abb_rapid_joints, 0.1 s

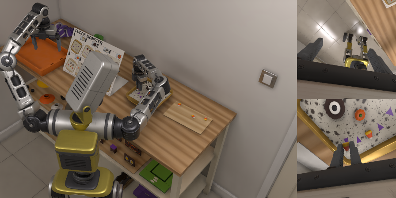R joints 101 29 -111 63 -74 81 -93, 569 -218 81, 0 0 -100, -82 -57 0, 16. L joints 157 29 -128 66 140 -115 29, 396 240 454, 0 0 -100, 0 -100 0, 110. Torso joints 390. Base. Camera -1020 -341 1477, 73 3 -68, 8 -100 4
T_ROB_R: MoveAbsJ [101.3,28.9,-111.0,63.4,-74.2,81.0,-93.1], vmax, fine, tool0;
T_ROB_R: g_MoveTo 15.9;
T_ROB_L: MoveAbsJ [156.8,28.6,-127.9,65.9,140.0,-115.2,28.9], vmax, fine, tool0;
T_ROB_L: g_MoveTo 110.0;
Set_torso [390.2];
Set_base [0.0,0.0,0.0];

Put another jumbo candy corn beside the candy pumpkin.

T_ROB_R: MoveAbsJ [101.0,28.9,-111.1,63.4,-74.3,80.8,-93.0], vmax, fine, tool0;
T_ROB_R: g_MoveTo 6.2;
Set_base [0.1,0.1,0.0];
